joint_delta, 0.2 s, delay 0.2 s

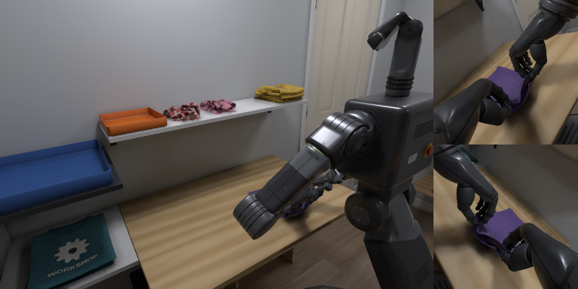R joints 12 33 -73 127 -12 -68 60, 246 -1 842, 7 16 -98, 91 40 13, 0, tips 14 42 122, 21 56 124, 4 58 124, -12 53 121, -28 55 109. L joints 15 55 -76 134 -13 -55 71, 239 105 843, 8 -17 -98, -91 40 -14, 0, tips 16 -43 122, 21 -57 125, 4 -59 124, -12 -55 122, -28 -56 109. Torso joints 390. Base. Camera -360 841 1493, 81 -47 -35, -52 -85 -5

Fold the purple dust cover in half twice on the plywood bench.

R560488538516600452486500t502509497i500493497m501497500r500501500 L576504531523641468470500t500490496i500507498m499503499l500500500 B500500500
